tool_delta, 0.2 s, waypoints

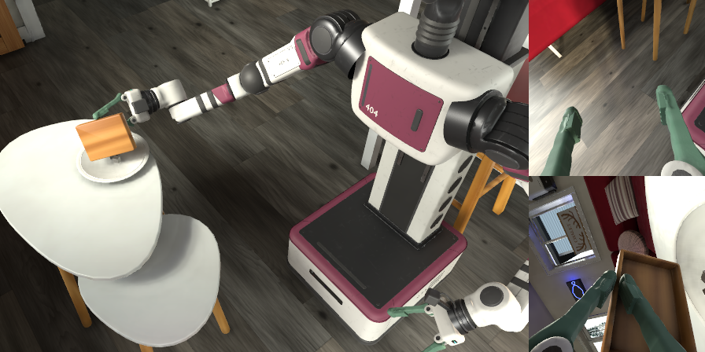R -424 795 889, -82 -3 -58, 29 84 -46, 5. L 301 964 382, -77 63 -8, -6 5 100, 100. Camera 1392, 0 75 66, 100 -1 0

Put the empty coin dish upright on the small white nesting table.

R474495507492498480495 L500500500
